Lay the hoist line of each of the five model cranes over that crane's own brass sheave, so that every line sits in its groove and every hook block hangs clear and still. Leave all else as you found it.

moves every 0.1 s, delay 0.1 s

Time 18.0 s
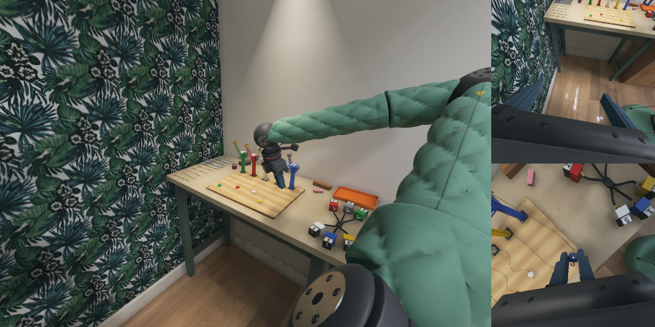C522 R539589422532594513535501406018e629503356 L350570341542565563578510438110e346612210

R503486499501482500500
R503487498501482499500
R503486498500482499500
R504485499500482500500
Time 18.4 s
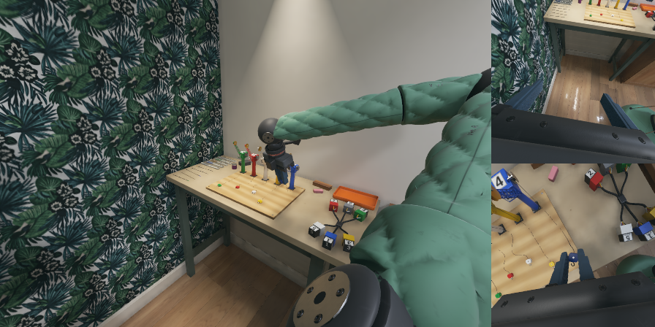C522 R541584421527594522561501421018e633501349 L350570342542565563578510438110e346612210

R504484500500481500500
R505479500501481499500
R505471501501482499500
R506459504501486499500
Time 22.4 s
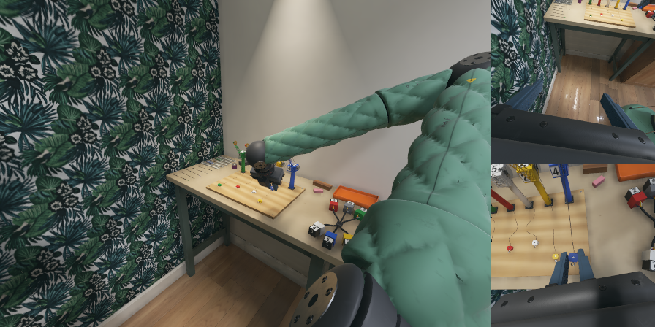C522 R533595426532578553586500449018e624497357 L350570342542565563578510438110e346612210

R526522531516500491500
R527516531515500491500
R525509528513500492500e492512516
R523504525511500494500
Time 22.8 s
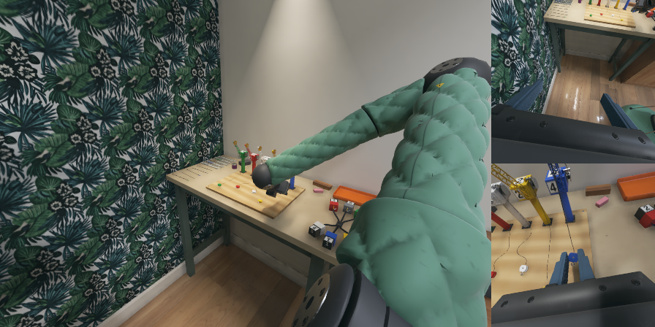C522 R543605439541561568586500449018e618498363 L350570342542565563578510438110e346612210

R520501521509500495500
R513499512506500497500
R506498505
R502498501501500499500
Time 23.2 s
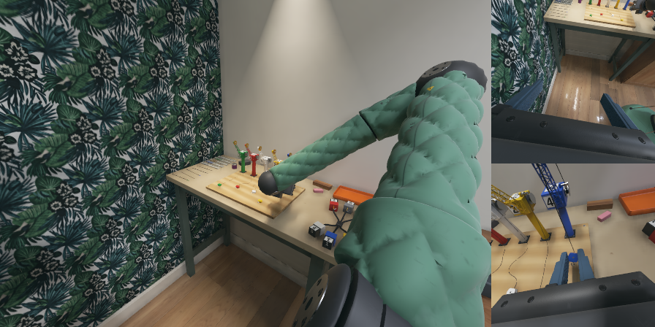C522 R550607447544551574586500449018e617499365 L350570341542565563578510438110e346612209

hold
hold
hold
R500498498500500500526
hold
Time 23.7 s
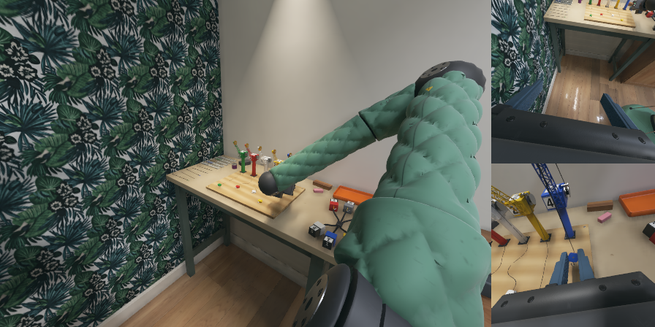C522 R550607447544550574586500449018e617500365 L350570342542565563578510438110e346612210

hold
hold
hold
hold
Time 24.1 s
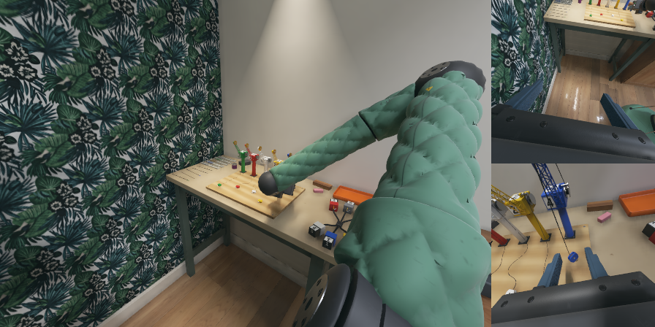C522 R550607447544550574586500449044e617500365 L350570342542565563578510438110e346612210

hold
hold
R495497489496500503500
R488496480491500506500
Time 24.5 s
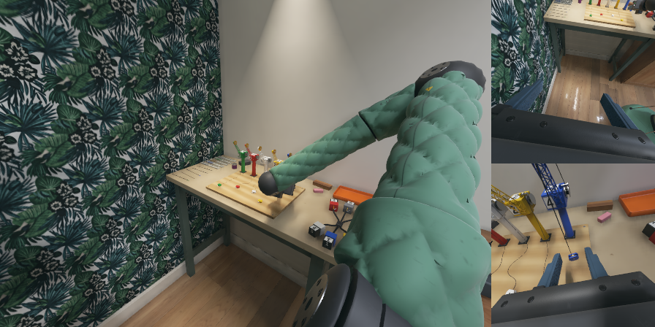C522 R550607447544550574586500449044e617500365 L350570342542565563578510438110e346612210

R483496476488500508500
R480497478487500508500
R477500485485500508500
R476502494485500509500
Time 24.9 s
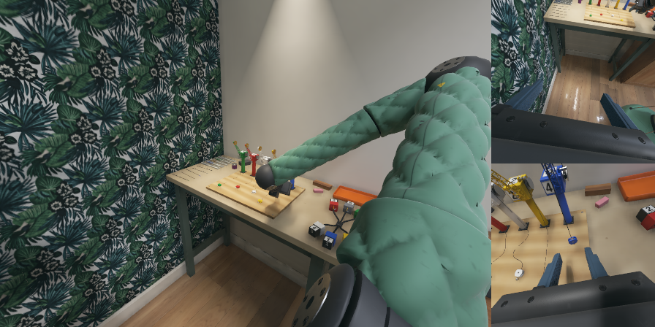C522 R543606438538565565586500449044e619498362 L350570341542565563578510438110e346612210

R475503498485500509500e503522513
R473502499485500509500
R473502499486500509500
R473501499486500509500
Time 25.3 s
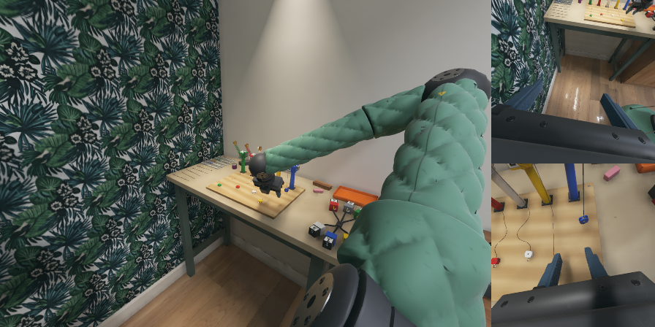C522 R531608437528584546586500449044e620507366 L350570342542565563578510438110e346612210

R474500499486500509500
R475501498486500508500
R484500498491500506500
R493499499496500503500
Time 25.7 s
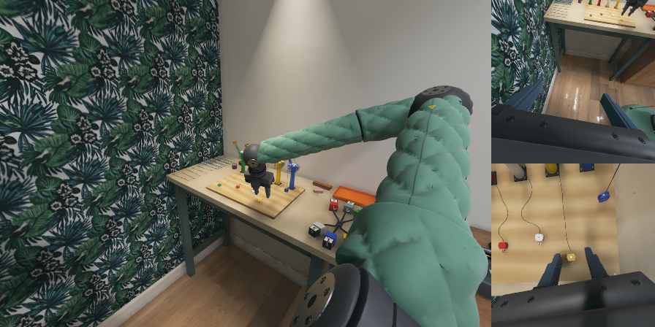C522 R521609437518594530586500449044e620513371 L350570341542565563578510438110e346612210

hold
hold
hold
R500499499
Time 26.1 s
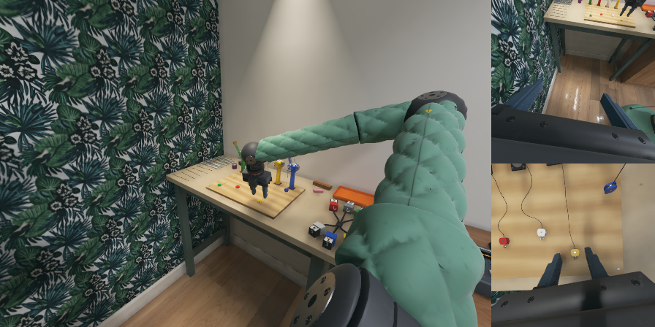C522 R519609437516595527586500449044e620515371 L350570341542565563578510438110e346612209

hold
hold
hold
R501506498500500500488
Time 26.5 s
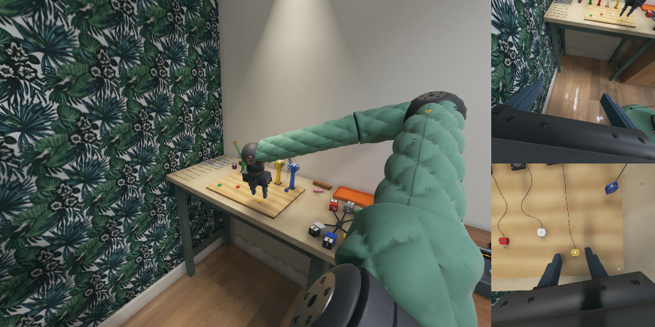C522 R519609437516595527586500449044e620515372 L350570341542565563578510438110e346612209

R502514498
R502516499
R503512501
R502506501
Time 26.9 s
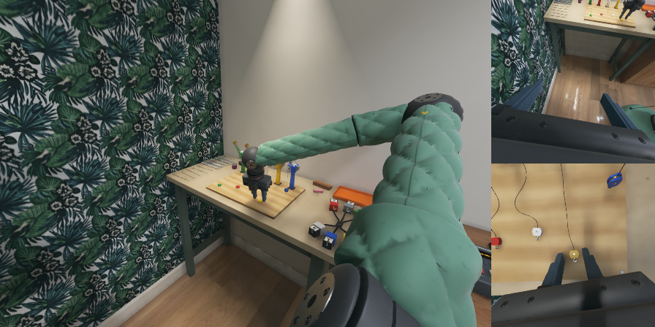C522 R520614437516595527586500449032e619516373 L350570341542565563578510438110e346612209

hold
R500498498
R500498498500500500468
hold
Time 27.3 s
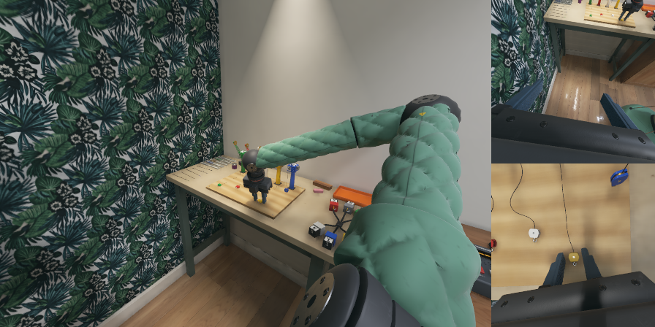C522 R520617437516595527586500449032e619517373 L350570341542565563578510438110e346612209

hold
hold
hold
hold
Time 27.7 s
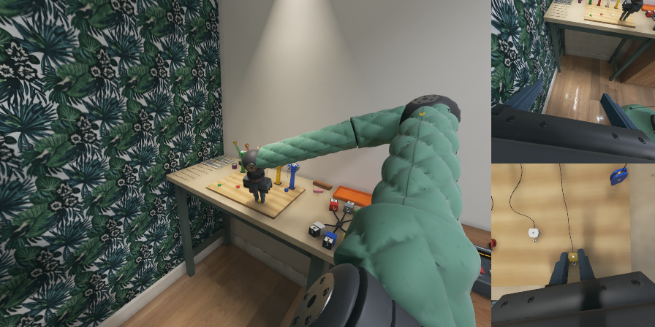C522 R520617437516595526586500449018e619517373 L350570341542565563578510438110e346612209

hold
R500487498
R500475497
R502464496501500500500
R506458495
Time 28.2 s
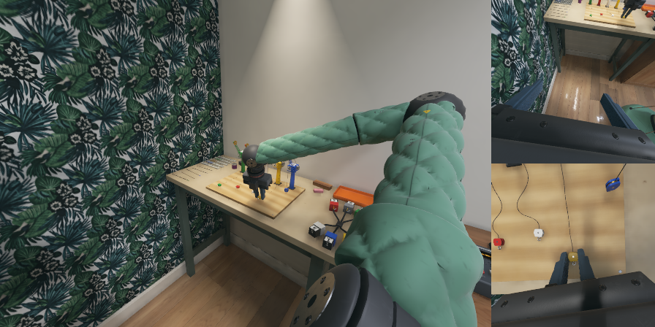C522 R520610437516595527586500449018e620515372 L350570341542565563578510438110e346612209

R510451495502500499500
R513450496
R514449497502500499500
R513448498502500499500
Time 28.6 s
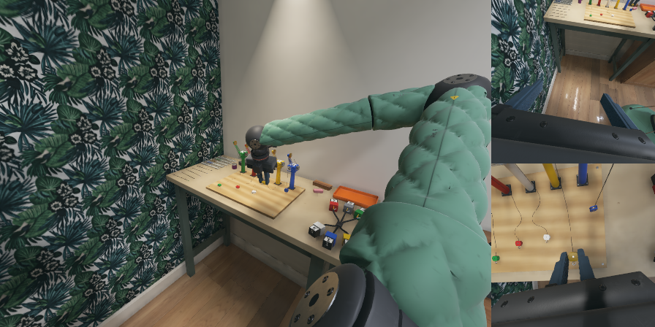C522 R525588435517594529586501449018e625504361 L350570341542565563578510438110e346612210

R512448499502500498500
R510448501
R509447504501500499500
R508448506501500499500
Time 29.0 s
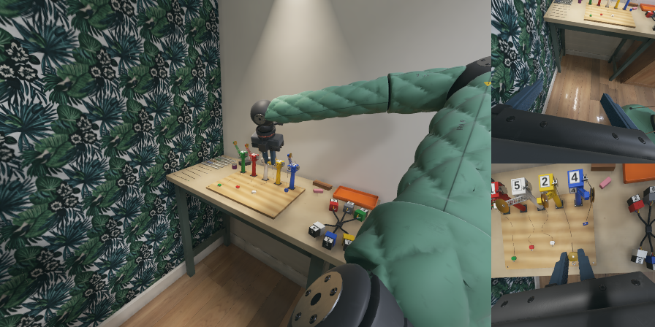C522 R529569436518593531586500449018e627498355 L350570342542565563578510438110e346612210

R507447507502500499500
R506448507502500499500
R506448507
R506448507502501499500
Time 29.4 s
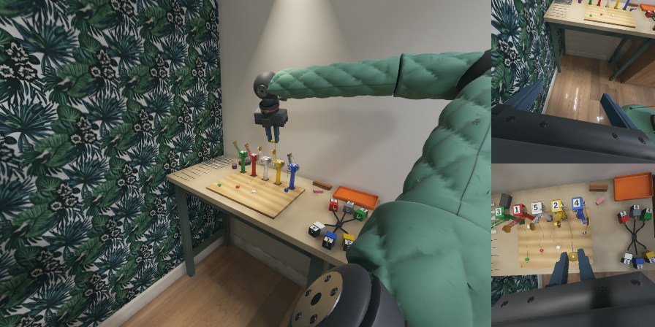C522 R532547440519592533586500449018e627494351 L350570342542565563578510438110e346612210

R505447508
R502451509502500499500e485485504
R490469509503500498500
R478486508504500498500
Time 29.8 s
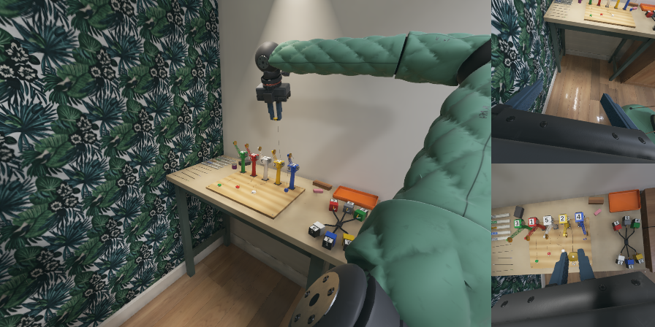C522 R533527444521591535586500449018e624489349 L350570342542565563578510438110e346612210

R474501501503500498500
R478508494502499499500
R488506492502499500500
R496501494
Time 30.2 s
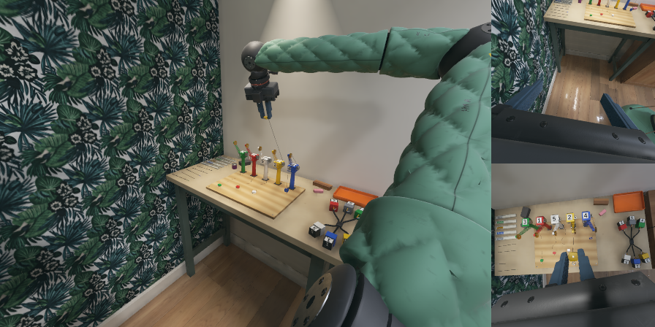C522 R523528444523589538586500449018e618485353 L351571342542565563578510438110e347612209

hold
hold
hold
hold
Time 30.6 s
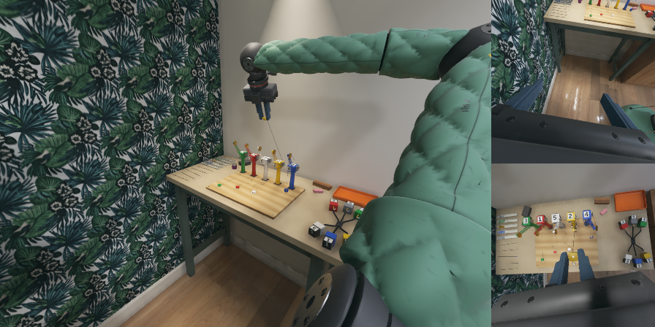C522 R523528444523589539586501449018e617485353 L350570341542565563578510438110e346612210

R500498498
R498501495
R494506491
R491510487
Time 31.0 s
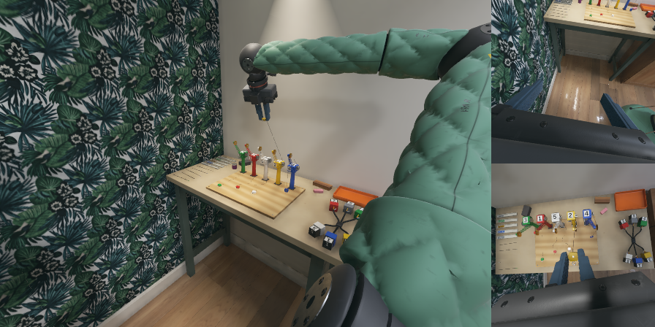C522 R522529443523589539586500449018e617485353 L350570342542565563578510438110e346612210

R490513485500501499500
R489516484e491498508
R488519484e491500509
R488524482e492504511
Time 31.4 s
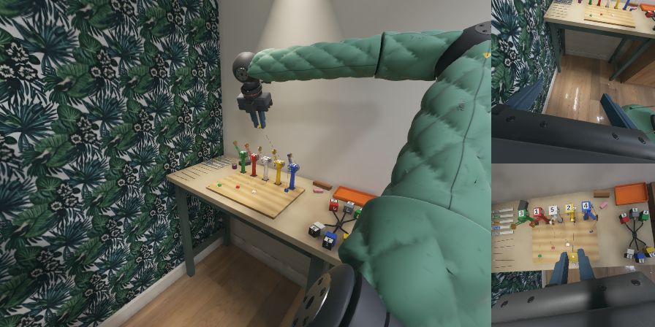C522 R517536437524589539586500448018e616485354 L350570342542565563578510438110e346612210

R487530482e492506513
R487536483e492507515
R489541485e491510518
R492547487e492514520
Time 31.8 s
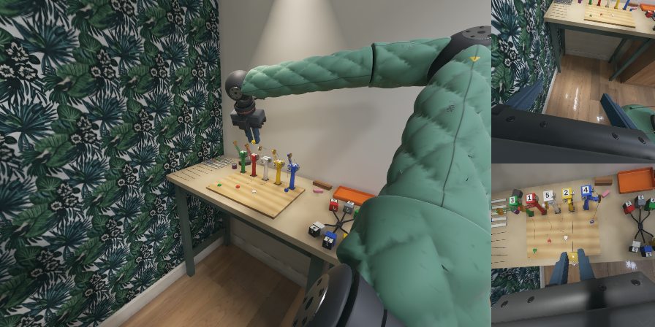C522 R512550430524589539586500448018e615486357 L351570342542565563578510438110e346612210

R496550492e492515520
R500552498502500500500
R505552504504500498500
R509550509506499497500
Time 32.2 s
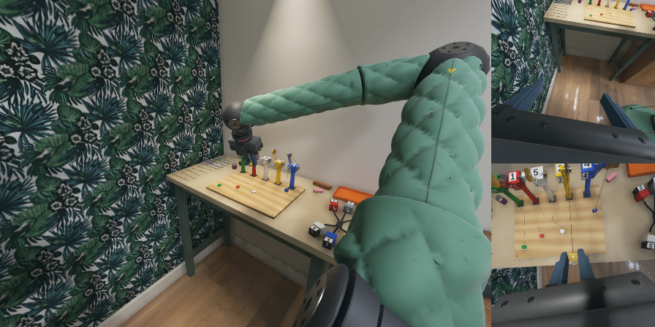C522 R510573429525588540586500448018e613491363 L351570342542565563578510438110e346612210

R514547515508499495500
R518542520511500494500
R522539525513500492500
R524532529515500491500
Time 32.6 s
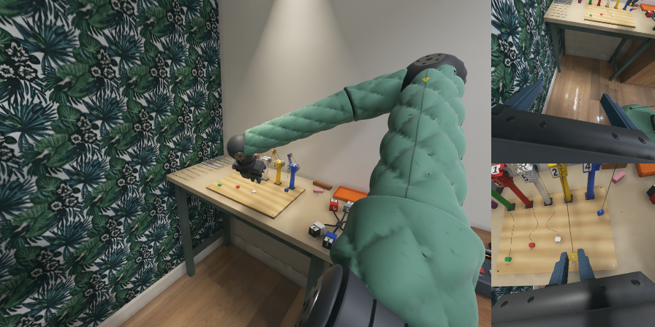C522 R518595438532578553586500449018e608496370 L351570341542565563578510438110e346612210

R527526531516500491500
R528519531516500491500
R526512530514500492500
R524506528512500493500
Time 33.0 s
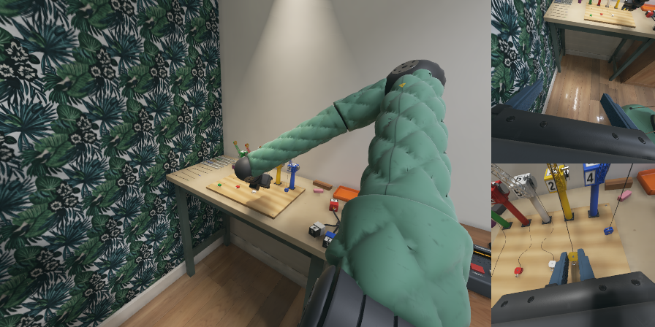C522 R528604449540563567586500449018e604498374 L351570341542565563578510438110e346612209

R521502524510500494500
R515500517508500496500
R508499509504500498500
hold
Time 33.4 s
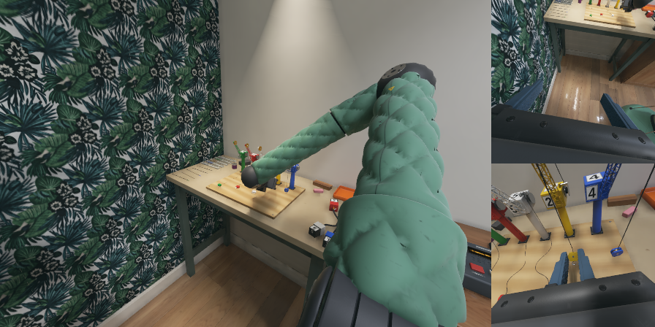C522 R535607459544551574586500448018e602499377 L351570341542565563578510438110e346612209

hold
R501498499501500500500
R501498499
hold
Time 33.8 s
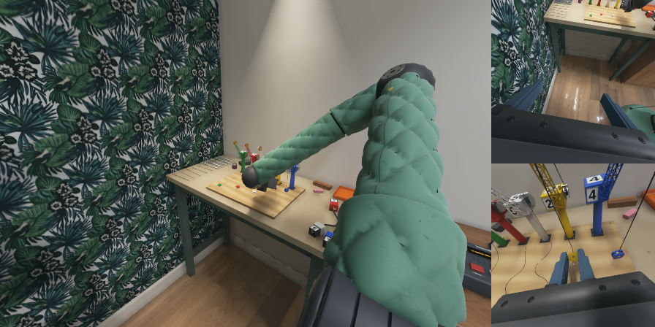C522 R536607459544550574586500448018e602499377 L351570341542565563578510438110e346612209

R500498498500500500526
hold
hold
hold
hold
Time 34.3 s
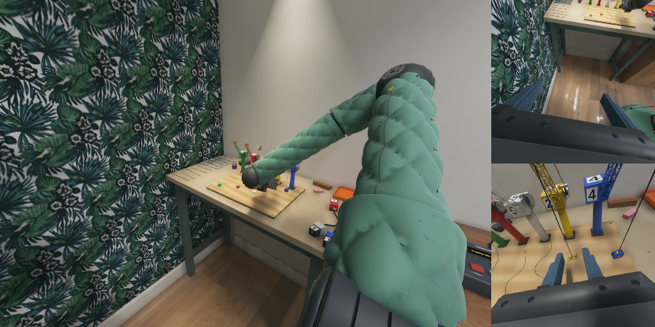C522 R536607459544550574586500448044e602500377 L351570341542565563578510438110e346612209

hold
R494497489495500502500
R488496479491500505500
R483496477488500508500
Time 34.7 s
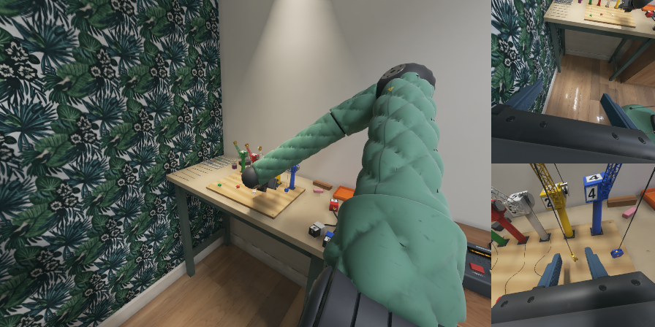C522 R535607458544553573586500448044e602499376 L351570341542565563578510438110e346612209

R481498482486500509500
R479500491485500509500
R479502500485500509500
R477503505485500509500
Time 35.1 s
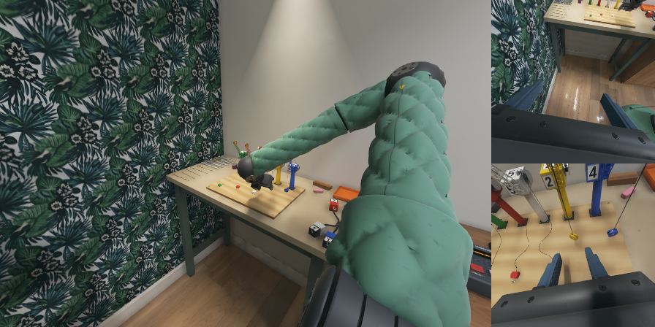C522 R527607451537570561586500448044e605500375 L351570341542565563578510438110e346612210

R477503507485500509500
R477503507485500509500
R479502506487499509500
R486500504491499506500
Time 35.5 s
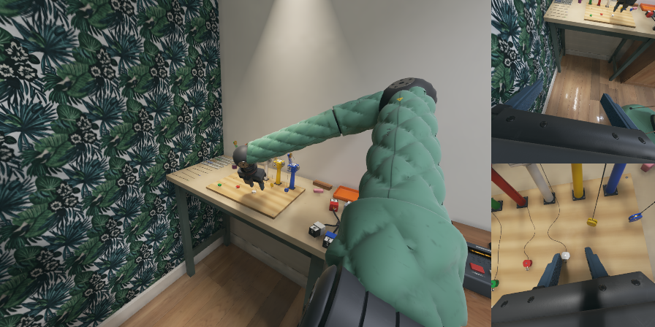C522 R516609454525588541586499448044e607511380 L351570341542565563578510438110e346612209

R494499501496500503500
hold
R500498498
R500498499500500500500
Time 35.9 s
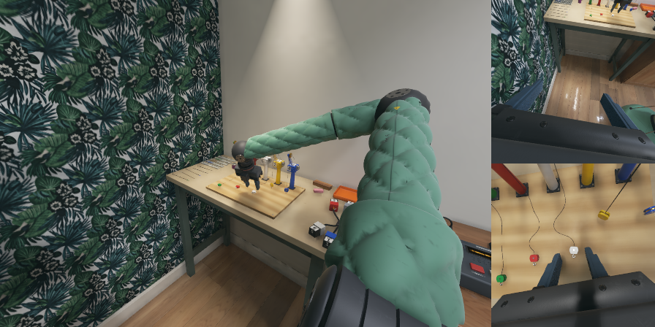C522 R513609455521591536586500449044e607514381 L351570341542565563578510438110e346612209

hold
hold
hold
hold
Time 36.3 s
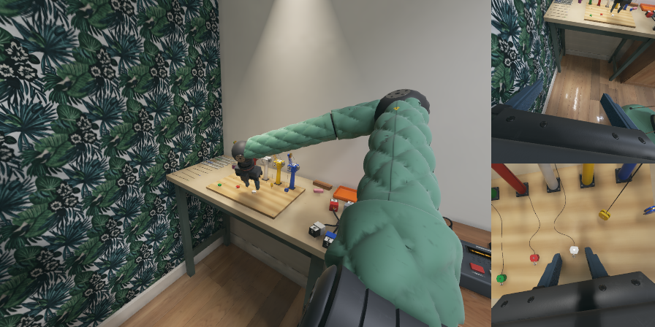C522 R513609455521591535586500448044e607514381 L351570341542565563578510438110e346612209

hold
hold
hold
hold
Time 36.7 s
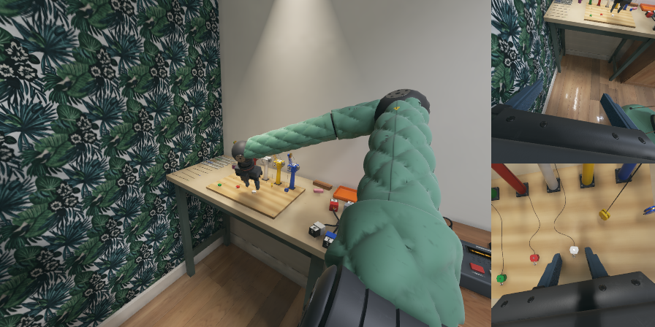C522 R513609455521591536586500448044e607514381 L351570341542565563578510438110e346612209

hold
hold
hold
hold
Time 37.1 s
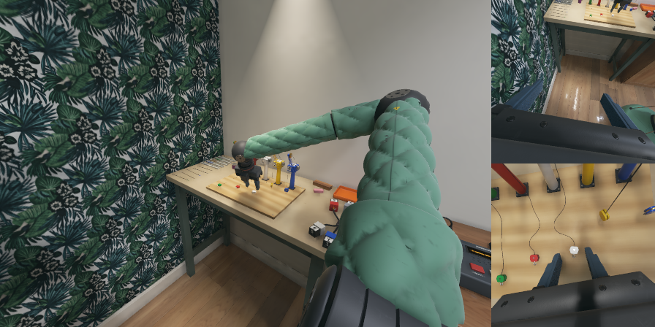C522 R513609455521591536586500448044e607514381 L351570341542565563578510438110e346612209

hold
hold
hold
hold
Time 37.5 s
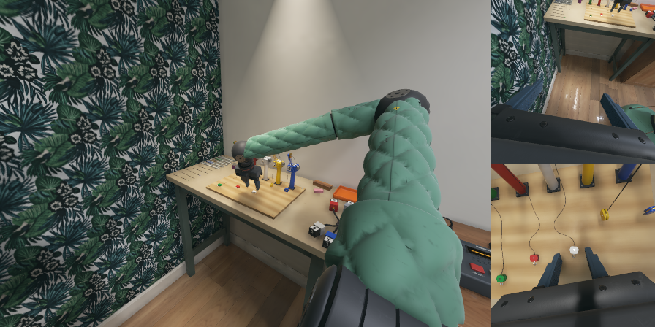C522 R513609455522591536586500448044e607514381 L351570341542565563578510438110e346612209

hold
hold
hold
hold
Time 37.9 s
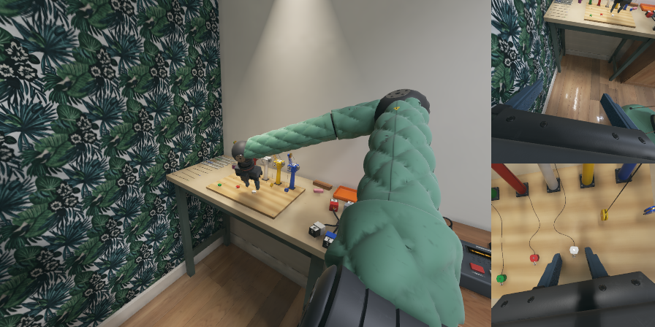C522 R513609455522591536586500448044e607514381 L351570341542565563578510438110e346612209

hold
hold
hold
hold
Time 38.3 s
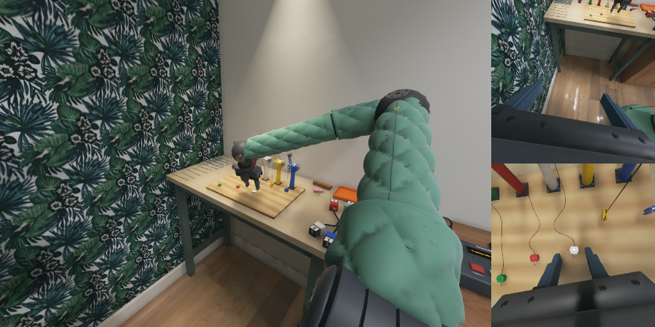C522 R513609455522591536586500448044e607514381 L351570341542565563578510438110e346612209

hold
hold
hold
hold
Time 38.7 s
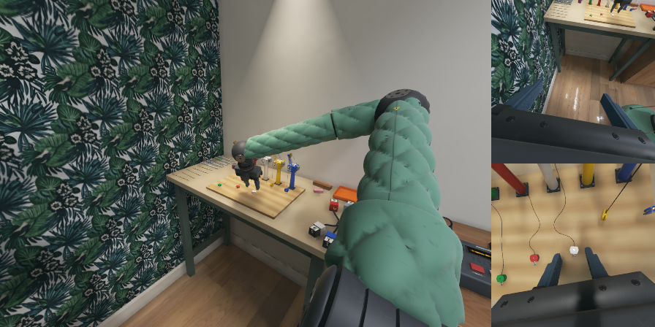C522 R513609455522591536586500448044e607514381 L351570341542565563578510438110e346612209

hold
hold
hold
hold
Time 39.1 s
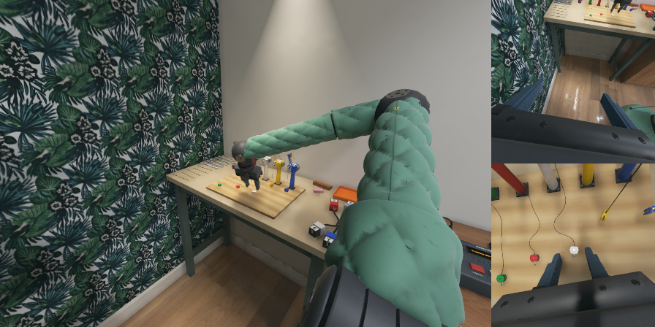C522 R513609455522591536586500448044e607514381 L351570341542565563578510438110e346612209

hold
R501499499500500500488
R503506501
R505514503
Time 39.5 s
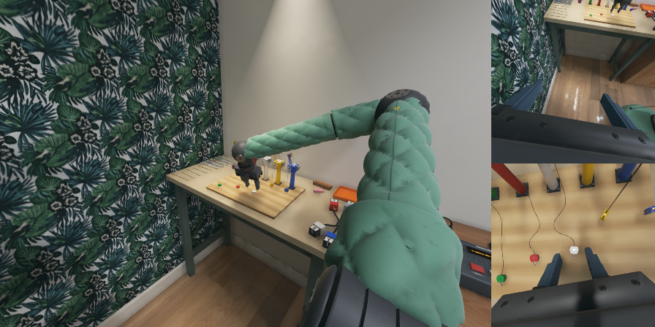C522 R513609455522591535586500448044e607514381 L351570341542565563578510438110e346612209

R505516504
R504512504
R502505502
R501500500
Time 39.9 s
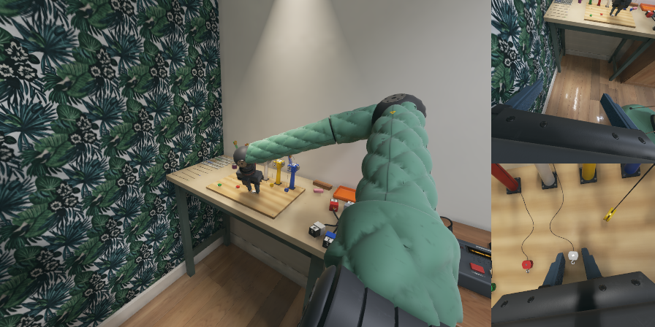C522 R515616457522591535586500448032e607517382 L351570341542565563578510438110e346612209

hold
R501499499500500500468
hold
hold
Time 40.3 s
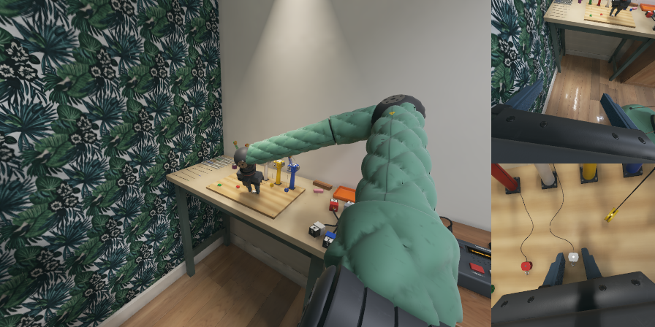C522 R515616458521591535586500448032e607517383 L351570341542565563578510438110e346612209

hold
hold
hold
hold
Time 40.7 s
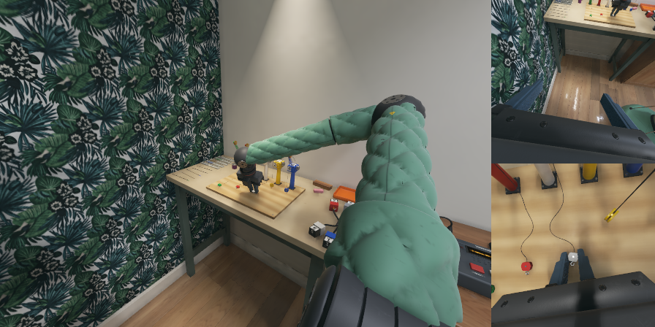C522 R515616458521591535586500448018e607517383 L351570341542565563578510438110e346612209

R500488497
R499476496
R499464495
R501457493501500500500
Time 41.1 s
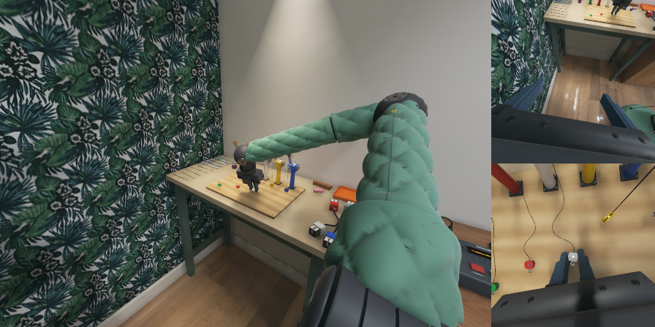C522 R514612457521591535586500448018e607515381 L351570341542565563578510438110e346612209

R503451491502500499500
R505449491502500499500
R505447491502500499500e500477487
R505448492502500498500
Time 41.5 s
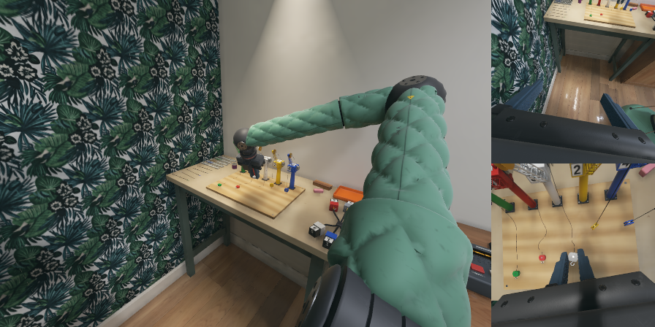C522 R515593454522590538586500449018e610505375 L351570341542565563578510438110e346612209

R504446494
R504446497501500499500
R504447499501500499500
R503446501502500499500e494483493
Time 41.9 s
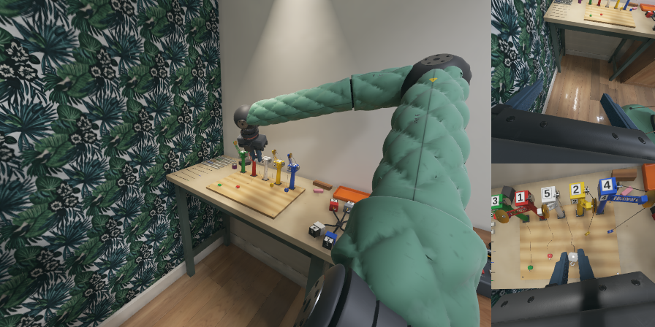C522 R517569453524589540586500449018e612493366 L351570341542565563578510438110e346612210

R503446502502500499500e492483494
R503446503e492485495
R503448503501500499500e491486496
R503447503502500499500e489485496
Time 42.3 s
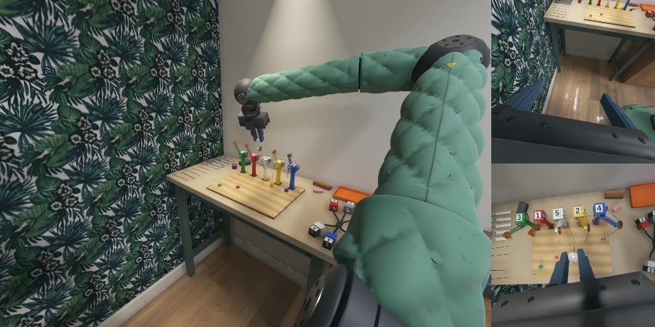C522 R518550454525588541586500449018e611488362 L351570341542565563578510438110e346612210

R501449504502500499500e487484497
R497452505502500499500e483484500
R487468506503500498500
R477486506504500498500
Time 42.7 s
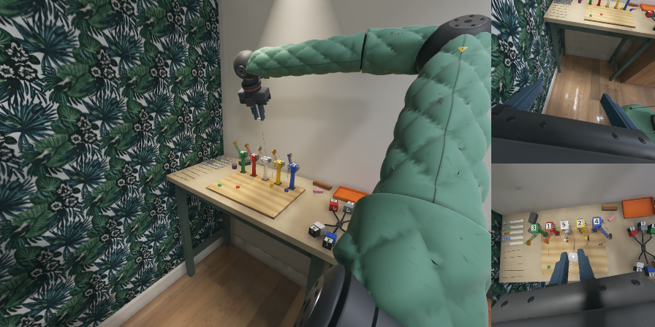C522 R517527457526586543586500449018e605479359 L350570341542565563578510438110e346612210

R475501501504500498500
R479508494
R488506491
R496501494501500500500
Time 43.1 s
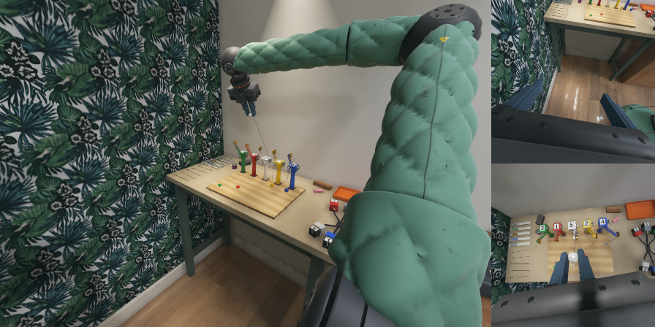C522 R509527457528584547586500449018e600477361 L351571342542565563578510438110e347612209

hold
hold
hold
R495503494
